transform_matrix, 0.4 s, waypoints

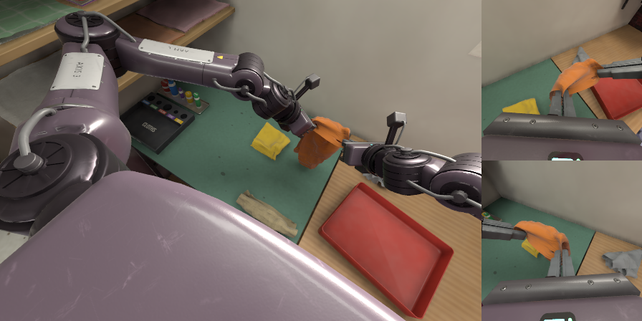R 546 -28 298, 64 43 -64, 56 -83 1, 3. L 547 87 298, 59 -43 -68, -59 -80 0, 2. Base. Head 35 59. Camera 112 39 746, 41 29 -86, 57 -82 0
right matrix: 0.530 0.560 0.636 0.546 0.364 -0.828 0.426 -0.028 0.766 0.005 -0.643 0.298; gripper: 0.003
left matrix: 0.548 -0.593 0.589 0.547 -0.405 -0.805 -0.433 0.087 0.732 -0.001 -0.682 0.298; gripper: 0.002
base: 0.000 0.000 0.000
head: 0.608 1.037

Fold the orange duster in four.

right matrix: 0.534 0.559 0.634 0.540 0.366 -0.829 0.423 -0.028 0.762 0.006 -0.647 0.297
left matrix: 0.549 -0.597 0.585 0.541 -0.410 -0.802 -0.434 0.087 0.729 -0.002 -0.685 0.297; gripper: 0.003
